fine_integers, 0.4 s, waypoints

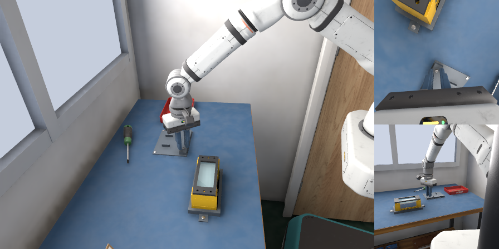R 651 217 835, -1 -1 -100, 66 75 -1, 15. Camera 318 852 1371, 38 -76 -54, -90 -43 -3
65134,21712,83510,-11132,-29343,204,1540

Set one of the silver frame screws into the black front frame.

65156,21718,82799,-11140,-29343,202,1540
